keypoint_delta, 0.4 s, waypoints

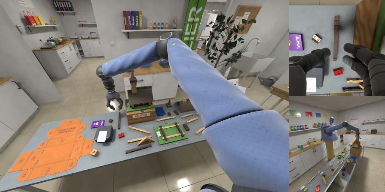R -252 611 623, 5 100 0, 99 -5 16, 28, tips 0 -26 177, 15 24 178, -15 24 178. Base. Camera 778, 0 61 79, 100 0 0

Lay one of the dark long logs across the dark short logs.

R500599513505500501496500501t500500500i500500500m500500500 B500500500
